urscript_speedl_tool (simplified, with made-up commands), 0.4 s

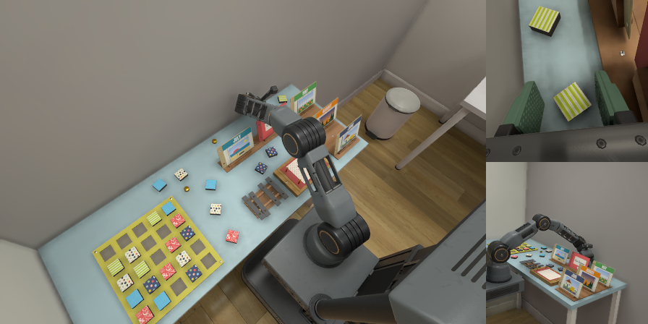R 152 868 779, 58 65 49, 64 1 -77, 61. Base. Camera 920, 4 86 50, 100 -5 0

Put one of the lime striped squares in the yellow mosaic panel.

speedl(in_tool([-0.010, 0.000, 0.012, 0.00, 0.00, 0.00]), a=5)
rq_move(90)
set_base([0.000, 0.000, 0.000])
